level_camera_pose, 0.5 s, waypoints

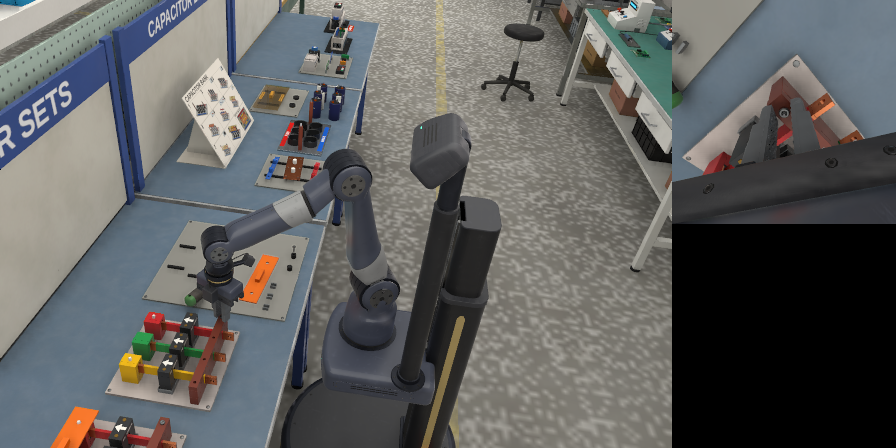R -206 1061 1062, 1 100 1, 84 0 -54, 17. Base. Camera 1945, 5 58 81, 100 -8 0
R448765516501600501584500446017 B500500500

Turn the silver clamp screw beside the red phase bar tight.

R448765515501600501589499546017
